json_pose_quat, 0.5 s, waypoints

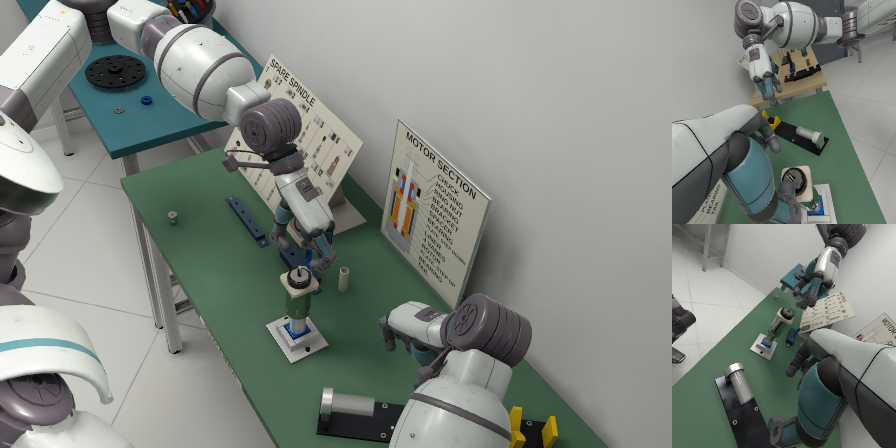R 639 -287 217, 0 1 -100, 4 100 1, 41, tips 22 15 146, 22 100 148, 9 54 93. L 592 -20 245, -13 -8 -99, -32 95 -3, 30, tips 24 -23 134, 24 -93 135, 9 -54 92. Base. Camera 162 -707 1143, 42 57 -70, 84 -54 7
{"right": {"position": [0.639, -0.287, 0.217], "rotation": [0.002, -0.020, -1.000, -0.003], "gripper": 0.041, "thumb": [0.022, 0.015, 0.146], "index": [0.022, 0.100, 0.148], "middle": [0.009, 0.054, 0.093]}, "left": {"position": [0.592, -0.020, 0.245], "rotation": [0.069, 0.161, -0.984, 0.027], "gripper": 0.030, "thumb": [0.024, -0.023, 0.134], "index": [0.024, -0.093, 0.135], "middle": [0.009, -0.054, 0.092]}, "base": [0.000, 0.000, 0.000]}

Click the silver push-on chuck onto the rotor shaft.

{"right": {"middle": [0.009, 0.054, 0.092]}, "left": {"position": [0.592, -0.020, 0.251], "rotation": [0.071, 0.161, -0.984, 0.027], "gripper": 0.045, "thumb": [0.024, -0.010, 0.148], "index": [0.026, -0.110, 0.151], "middle": [0.007, -0.063, 0.121]}}
